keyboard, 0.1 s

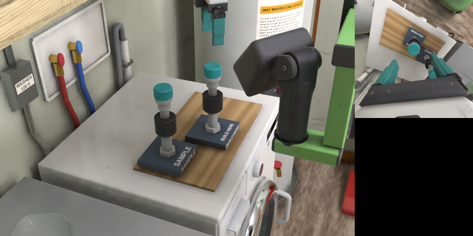R 69 464 1082, 0 100 0, 22 0 -98, 86. Base. Camera 799, -3 56 83, 100 5 0

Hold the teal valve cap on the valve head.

esc
